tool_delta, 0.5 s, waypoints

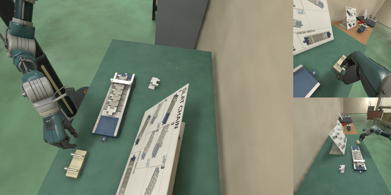R -260 630 253, 29 96 2, 10 0 -100, 12, tips 15 28 125, 15 66 125, 6 44 74, -10 40 66, -22 39 60. Base. Camera 1611, 2 81 59, 100 -2 0

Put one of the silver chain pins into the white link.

R470531509490507529501t500500500i501500500m499500500r500500500l500500500 B500500500
